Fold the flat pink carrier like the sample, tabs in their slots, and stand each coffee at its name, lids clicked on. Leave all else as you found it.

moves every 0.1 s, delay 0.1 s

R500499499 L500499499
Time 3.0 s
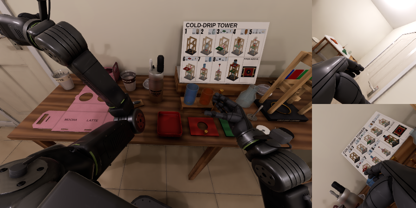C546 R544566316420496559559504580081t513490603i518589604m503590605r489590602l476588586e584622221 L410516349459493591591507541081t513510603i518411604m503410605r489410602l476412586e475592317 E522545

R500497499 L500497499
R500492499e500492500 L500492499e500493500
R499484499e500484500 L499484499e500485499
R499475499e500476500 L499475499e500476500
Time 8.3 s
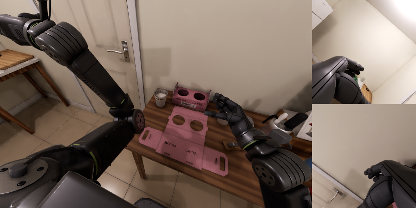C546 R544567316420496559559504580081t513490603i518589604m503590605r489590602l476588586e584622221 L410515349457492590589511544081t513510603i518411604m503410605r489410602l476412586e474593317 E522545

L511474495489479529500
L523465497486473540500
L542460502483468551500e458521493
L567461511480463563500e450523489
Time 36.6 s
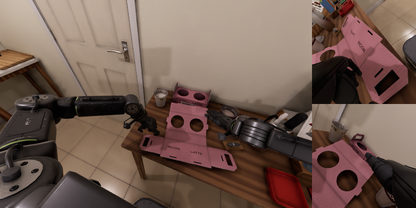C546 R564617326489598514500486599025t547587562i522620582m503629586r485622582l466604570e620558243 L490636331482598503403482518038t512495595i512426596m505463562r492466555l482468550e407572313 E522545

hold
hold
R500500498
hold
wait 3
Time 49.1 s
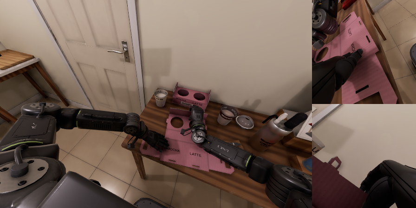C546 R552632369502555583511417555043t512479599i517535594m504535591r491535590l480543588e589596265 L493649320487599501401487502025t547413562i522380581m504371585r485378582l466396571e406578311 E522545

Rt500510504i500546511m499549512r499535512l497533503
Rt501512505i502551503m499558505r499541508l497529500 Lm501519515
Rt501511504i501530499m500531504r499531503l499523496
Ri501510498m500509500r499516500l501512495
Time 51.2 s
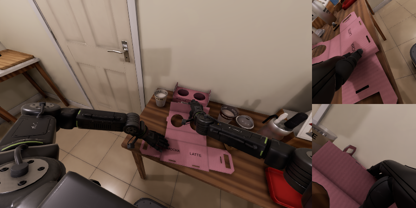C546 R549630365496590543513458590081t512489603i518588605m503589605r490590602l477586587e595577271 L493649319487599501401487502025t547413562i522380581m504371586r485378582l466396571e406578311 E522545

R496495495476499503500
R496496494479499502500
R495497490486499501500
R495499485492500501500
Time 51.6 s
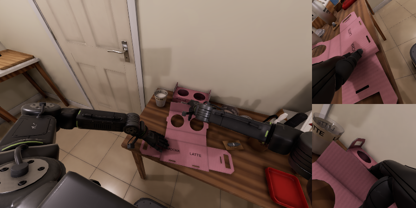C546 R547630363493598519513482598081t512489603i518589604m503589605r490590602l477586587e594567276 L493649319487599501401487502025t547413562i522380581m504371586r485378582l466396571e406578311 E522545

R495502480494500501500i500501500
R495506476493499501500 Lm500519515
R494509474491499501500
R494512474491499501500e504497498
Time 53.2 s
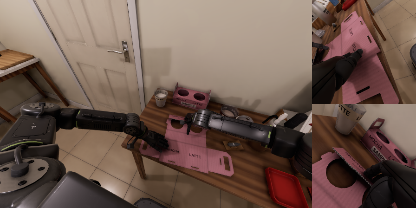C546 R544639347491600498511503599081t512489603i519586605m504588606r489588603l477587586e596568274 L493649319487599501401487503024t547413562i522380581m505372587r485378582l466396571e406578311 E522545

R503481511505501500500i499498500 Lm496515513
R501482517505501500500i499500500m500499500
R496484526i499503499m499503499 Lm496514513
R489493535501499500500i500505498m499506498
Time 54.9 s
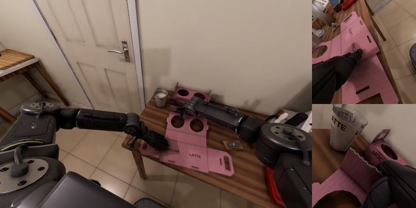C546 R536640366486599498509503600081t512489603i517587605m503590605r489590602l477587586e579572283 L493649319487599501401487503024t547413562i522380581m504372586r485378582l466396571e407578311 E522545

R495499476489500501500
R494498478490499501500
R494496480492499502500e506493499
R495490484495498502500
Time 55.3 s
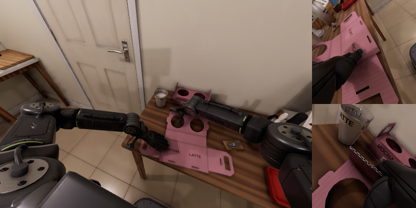C546 R534640358484598487508514599081t512489603i517587605m503590605r489590602l476587586e581570282 L493649319487599501401487503024t547413562i522380581m504372586r485378582l466396571e407578311 E522545

R497485487497499502500 Lm494513512
R498480488499498503500
R498478487500498504500
R498475483501498504500 Lm494513512
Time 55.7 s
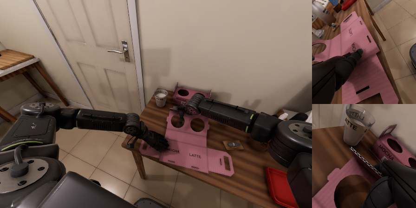C546 R533635355482597485506517598081t512489603i517589604m503590605r489590602l476587586e584568282 L493649319487599501401487503024t547413562i522380581m504371586r485378582l466396571e407578311 E522545

R497473479501497505500i501500500
R495473475502497503500
R493476471502498500500e518483491
R491482467502498498500 Lm494512512
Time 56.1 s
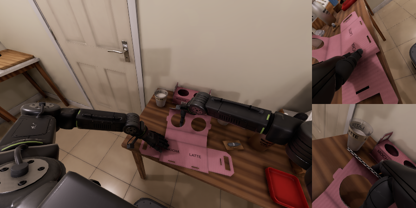C546 R531625347479597487503514599081t512489603i518589604m503590605r489590602l477587586e593562278 L493649319487599501401487503024t547413562i522380581m504371586r485378582l466396571e406578311 E522545

R489487464502498497500
R488494462503497498500 Lm494512511
R488499461504496499500t501501500 Lm495516514
R488503460505495500500 Lm495512511
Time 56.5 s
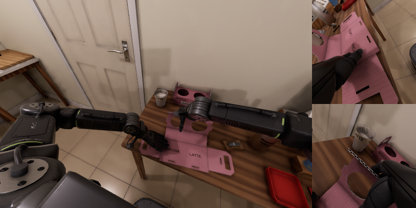C546 R527621335482598491501509600081t512489603i517591604m503590605r489590602l477587586e597559275 L493648319487599501401487503024t547413562i522380581m503371586r485378582l466396571e406578311 E522545

R489504460506494500500i502498501 Lm495514512
R490506459507493500500e514508487
R492507459509492500500i502497501e515510485 Lm495513511
R494511459511491500500e514516483 Lm495511510
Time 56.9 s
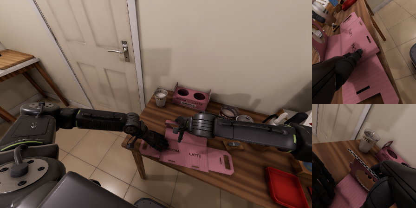C546 R524622322482598499495500600081t513490603i517593603m503590605r489590602l477587586e602562270 L493649319487599501401487503024t547413562i522380581m503372587r485378582l466396571e406578311 E522545

R494515460513491500500i502494502e512524482
R493520462515494500500i502492503e508533482
R492522464517498499500t499501500e503540483 Lm495512510
R498522467516498498500i502490504e504536481
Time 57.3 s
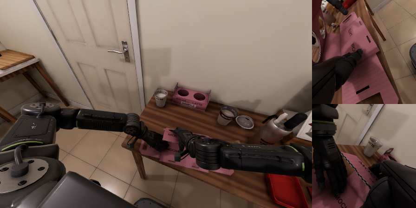C546 R522627311483597515488483598081t513490603i517594602m503590605r489590602l477587586e605572264 L493649319487599501401487503025t547413562i522380581m503371586r485378582l466396571e406578311 E522545

R505520470514495496500t499502500i502489504e508527478
R512517476511489494500i502488504e514510478
R515514483508483493500t499503500i500487504e518496479
R515511489506479493500i499489503e519485482
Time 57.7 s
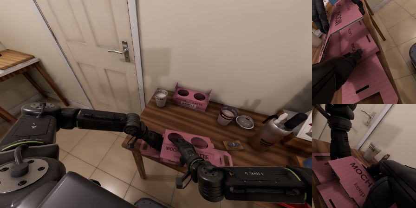C546 R525632303486595528478469593081t514492603i520590604m503590605r489590602l477587586e609578257 L493649319487599501401487503025t547413562i522380581m503371585r485378582l466396571e407578311 E522545

R515508493504477493500i499490503 Lm496513512
R514507495503477493500i498491503
R513506496502478493500t496501500 Lm496513512
R510505497501483494500t495502500 Lm496513512
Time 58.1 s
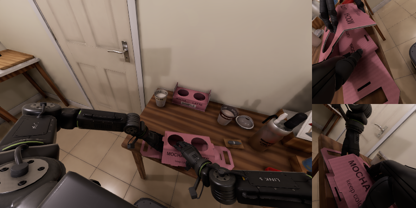C546 R528635301485594529454467582081t517491603i517591604m503590605r489590602l477587586e614572252 L493649319486599501401486503025t547413562i522380581m502370583r485378582l466396571e407578312 E522545

Rt494502500 Lm497513513
Rt493503500 Lm498515515l499501500
Rt492503500i502488503 Lm499515515
Rt491504500i503488504 Lm500514515l498500500
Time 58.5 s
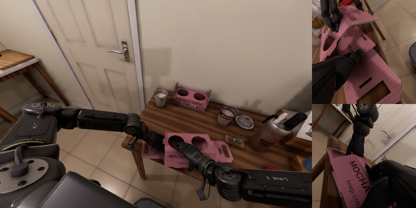C546 R530635300485595529447468578081t517491602i516590604m503590605r489590602l477587586e615570251 L493649319486599501401486503026t547413562i522380581m501369583r485378582l468397571e407579312 E522545

Rt490504500 Lm500516516l498501500
Rt490504500i503488503 Lm501516516
Rt490504500i504487504 Lm501517517
Rt490504500i504487504 Lm502517516l498501501
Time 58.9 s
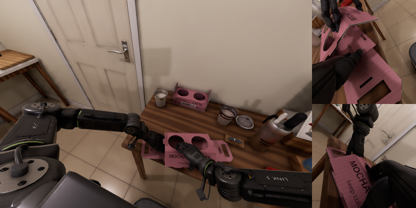C546 R530635300485595529447468579081t515491602i516590604m503590605r489590602l477587586e615570251 L493649319486599501401486503026t547413562i522380581m501369583r485378582l468397571e407578312 E522545

Rt490504500 Lm502518516
Rt490504500i504486504 Lm503518516l497500500
Ri505486504 Ll497501501
Rt490505500 Lm503518516
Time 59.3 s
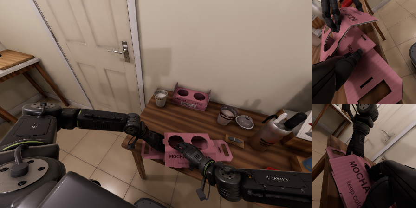C546 R530635300485595529447468579081t514490602i516590604m503590605r489590602l477587586e615570251 L493649320486599501401486503025t547413562i522380581m501370584r485378582l468398572e407578312 E522545

hold
Rt489505500i504486504 Lm504518516l496500500
Lm504519516
Lm505519517l495499499
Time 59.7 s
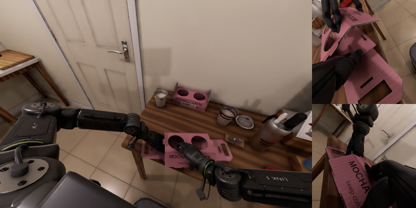C546 R530635301485595529447468579081t511489602i518588605m503590605r489590602l477587586e615570251 L493649319486599501401486502025t547413562i522380581m502370584r485378582l468398573e407578312 E522545

Rt493505500 Ll495499498
Rt505498501i502494501 Lm505519517
Rt508496501i502497500 Lm506520518l493499497
Rt508496501i502499500 Lm506521518l492498496
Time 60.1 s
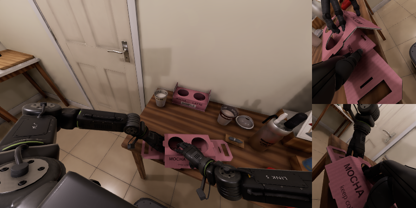C546 R530635300486595528446469578081t508491603i521580607m503590605r489590602l477587586e615569252 L493649319486599501401486503025t547413562i522380581m501370584r485378582l470398574e407578311 E522545

Ri500499500
Ri500501500 Lm507521518l491498495
Ri499502499 Ll491498495
Ri499504499 Ll490498494
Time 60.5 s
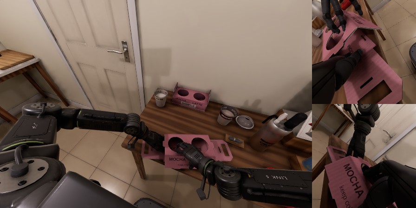C546 R530635300486595528446469578081t513490603i521582607m503590605r489590602l477587586e615569252 L493649319486599501401486503025t547413562i522380581m502370584r485378582l470398574e407578311 E522545

Ri499505498 Lm508522518l490498494
Ri499505498 Ll489498494
Ri498504498 Ll489498493
Ri498504498 Lm509523518l489498493
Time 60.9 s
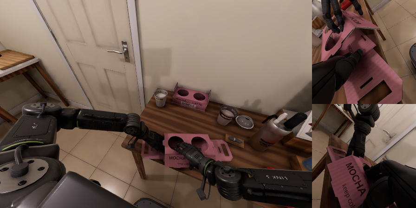C546 R530635300486595528446469578081t513490603i518587605m503590605r489590602l477587586e615569252 L493649319486599501401486503025t547413562i522380581m502370584r485378582l468398574e407578312 E522545

Ll489498492
Ri500503499
Lm509523518l490498492
Ri502501500 Lm510524518l490498493
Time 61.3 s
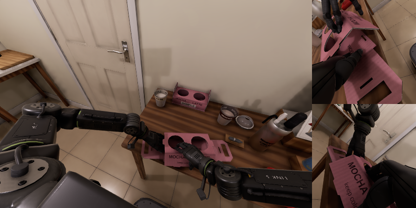C546 R530635301486595528446469578081t513490603i516592603m503590605r489590602l477587586e615569252 L493649319486599501401486502025t547413562i522380581m502370584r485378582l467398571e407578312 E522545

Lm510524519
Ri502497501
R499500499501499500500i502496502
R500500500501497501500 L496506501m510525519
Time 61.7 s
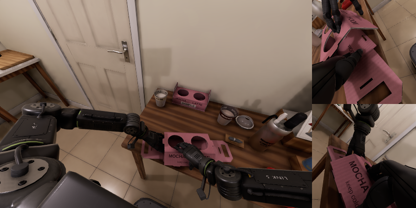C546 R530635300486595528446469578081t513490603i516592603m503590605r489590602l477587586e615569252 L493649319487599501401487502025t547413562i522380581m503370584r485378582l467398570e406578311 E522545

R502501501502494501500i503495502 L496507501l490497496
R504502501503492502500
R505503501503490502500i503494502
R507503502504488503500 L497507501m510526520l490498496
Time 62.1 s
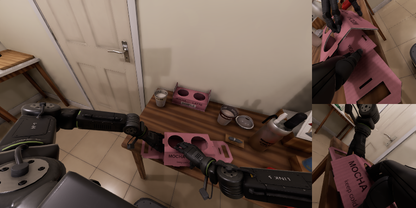C546 R531636301482594530441466573081t513490603i518591603m503590605r489590602l477587586e616569249 L493649320487599501401487502025t547413562i522380581m503370584r485378582l467397570e406578311 E522545

R508503503504487503500i502494502
R509503503503486503500i501493503
R509502503502485502500 Lm510527520l490499496
R509502504501484501500
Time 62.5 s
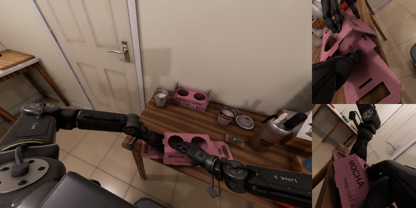C546 R533637302474592529432461562081t513490603i519591603m503590605r489590602l477587586e618569245 L493650320488599501401488502025t547413562i522380581m503370584r485378582l467397571e406579311 E522545

R509501505500484501500i500492502 Lm510527521
R509501505500484500500 Ll489499497
R508501505500486500500t498499500
R506501503500490500500i500491503
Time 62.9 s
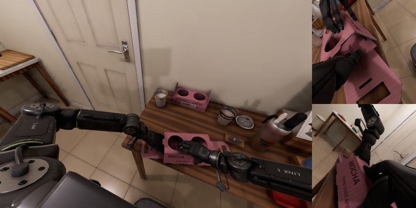C546 R535637304469592525422461549081t514489603i518590604m503590605r489590602l477587586e619567246 L493649320488599502401488502025t547413562i522380581m503370585r485378582l467397571e406579311 E522545

R504500501500494500500
R502500500t497500500i500490503 Lm510527520
Ri501491502
hold
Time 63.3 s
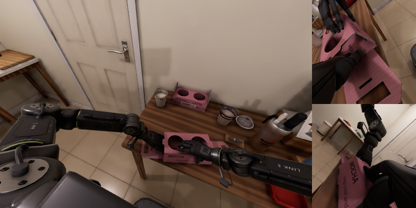C546 R536637304468592523420461545081t514489603i517589604m503590605r489590602l477587586e619567246 L493649320488599501401488502025t547413562i522380581m503370585r485378582l467397572e406579311 E522545

Rt497501500 Lm510527520
Ri501489503 Lm510528520
Rt496501500i502488503
R502498500501498500500i502486504
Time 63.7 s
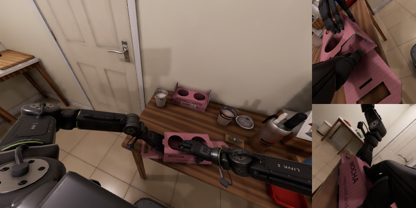C546 R536637304468592523420461545081t513489603i517588604m503590605r489590602l477587586e619567246 L493649320488599501401488502025t547413562i522380581m504371585r485378582l467397572e406578311 E522545

R502497500501496500500i502486503
R503497500501494500500
R504498500500494499500i502489502
R504500501500494499500t497502500
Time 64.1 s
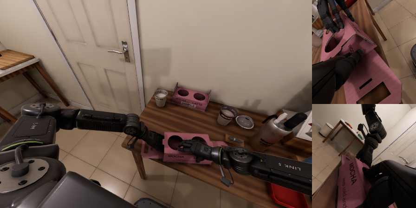C546 R536636304466591522419460542081t513489603i518584606m503590605r489590602l477587586e619567246 L493649320488599501401488502025t547413562i522380581m504371585r485378582l466397572e406579311 E522545

R503501501500495499500 Ll490499495
R501501501500496500500
Rt498500500i500494501 Ll491498494
Ll492498495
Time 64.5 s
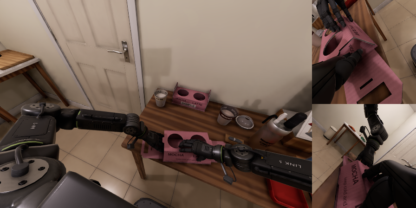C546 R537636305465592521416460537081t512490603i518580606m503590605r489590602l477587586e618566247 L493649320488599501401488502025t547413562i522380581m505371585r485378582l464397571e406578311 E522545

Rt499500500i500495501
Lm508527519
Rt500499499 Ll493499496
Ri500496500 Ll494499496
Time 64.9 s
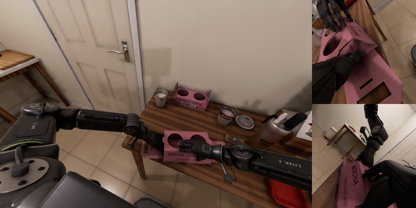C546 R537636305465592520416460537081t512490603i518580606m503590605r489590602l477587586e618566247 L493649320488599501401488502025t547413562i522380581m505371585r485378582l464396570e406578311 E522545

Ri500497500
Rt501499500 Ll494499497
Rt501500501 Lm507527520l495499498
Rt501500501i499497501
Ll495499499
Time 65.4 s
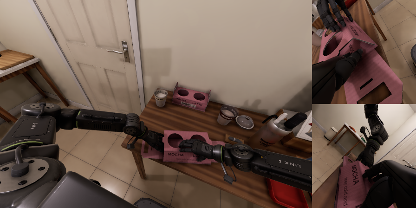C546 R537636305465592520416460537081t512489603i518580606m503590605r489590602l477587586e618566247 L493649320488599501401488502025t547413562i522380581m505371585r485378582l464396569e406578311 E522545

Ll496499499
Ll496500499
Lm506528520l496501500
Ri501497500 Ll496502501
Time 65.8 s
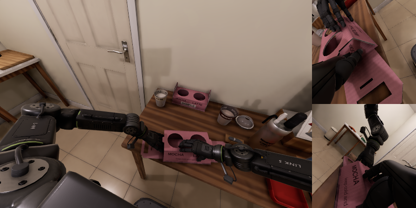C546 R537636305465592520416460537081t513490603i517580606m503590605r489590602l477587586e618566247 L493649320488599501401488502025t547413562i522380581m505371585r485378582l464396570e406578311 E522545

Ri501498500 Lm506527520l497501500
Lm505527520l497503502
Lm505526519l498500499
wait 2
Ll499499497
Lm504525519l499499497
Ri500497501 Ll500499497
Ll500499497
Ll501499497
Ll501499497
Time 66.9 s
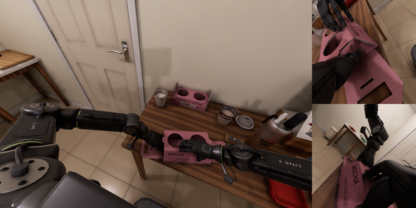C546 R537636305465592520416460537081t513490603i517580606m503590605r489590602l477587586e618566246 L493649320488599501401488501025t547413562i522380581m505371586r485378582l467399574e406578311 E522545

Lm503526519l501500499
Ri500498500 Ll501500500
Ri500499500 Lm502526519
Ll501500500
hold
Ri501499500 Lm502525519l499498497
Lm501525519
R499500501500502499500
R498500502499507499500i500499500
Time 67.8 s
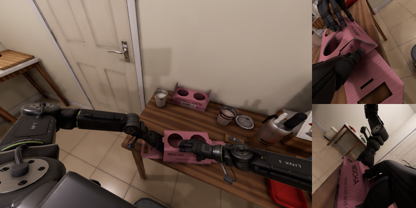C546 R537636305465592520416460537081t513490603i518581606m503590605r489590602l477587586e618566246 L493649320488599501401488502024t547413562i522380581m505371586r485378582l467399575e406578311 E522545

R495500504499512499500
R492501506499516499500
R489501507498519498500 Lm501525519
R487503508496519495500i499499500e489489524
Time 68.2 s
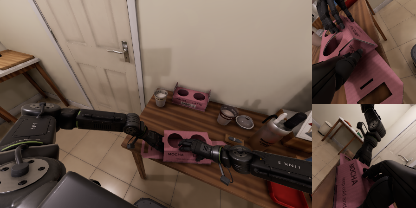C546 R536636306468592523420461546081t513490603i518580606m503590605r489590602l477587586e618566247 L493649320488599501401488502025t547413562i522380581m504371586r485378582l467399575e406578311 E522545

R488504507494516493500e484480533
R493505505493510491500i499499501
R498506502493504490500
R502507499493499491500 Lm501524519
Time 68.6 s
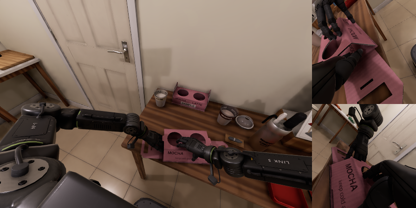C546 R533637308479595522429470564081t513490603i516579606m503590605r489590602l477587586e613559258 L493649320488599501401488502025t547413562i522380581m504371585r485378582l467399575e406578311 E522545

R504506498494497493500
Ri502497500
Ri502496501
Ri503494501
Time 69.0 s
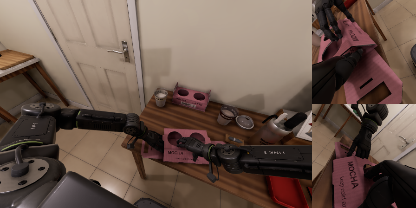C546 R534638308485597517426478564081t513490603i515585605m503590605r489590602l477587586e611554261 L493649320488599501401488502025t547413562i522380581m504370585r485378582l467399574e406578311 E522545

Ri503492502 Lm501526520
hold
Ri503491502
R498503499500500500500
R496502499501502501500i503490502
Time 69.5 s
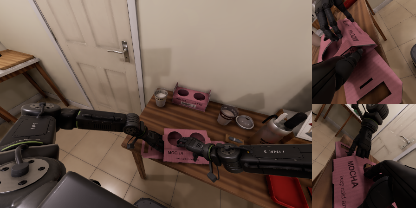C546 R535638308486597517426478564081t513490603i516585605m503590605r489590602l476587586e611554261 L493649320488599501401488502025t547413562i522380581m504370585r485378582l467399574e406578311 E522545

R492502500502505502500i503490502
R490502501503506503500i503491502 Lm501527521
R491501501503506503500
R493501502502505502500i503496501
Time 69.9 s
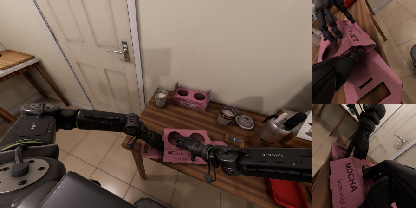C546 R532637309483596522432473568081t513490603i517577607m503590605r489590602l476587586e612559260 L493649320488599501401488502025t547413562i522380581m503370585r485378582l467399574e406578311 E522545

hold
Ri503501500
Ri503503500
Ri502505500
Ri502505499
